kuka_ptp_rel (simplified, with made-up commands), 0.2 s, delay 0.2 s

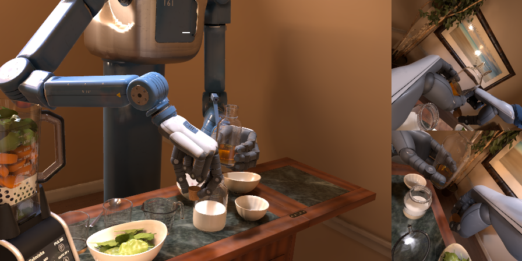R joints 24 46 -30 101 58 -61 -11, 719 -303 1091, 2 -1 -100, 78 63 1, 22, tips 22 44 176, 34 86 178, 8 87 177, -14 60 80, -31 59 73. L joints 4 2 -40 96 -62 -18 155, 697 -182 1170, 50 -87 0, -87 -50 0, 51, tips 22 -28 176, 29 -101 178, 5 -101 178, -18 -101 173, -33 -68 147. Torso joints 693. Camera 1509 -935 1551, -75 59 -29, 60 79 6

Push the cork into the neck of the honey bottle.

R: PTP_REL {A1 3.13, A2 0.32, A3 0.51, A4 2.94, A5 0.81, A6 -4.43, A7 3.41}
R: GRIP(7.4)
L: GRIP(36.8)
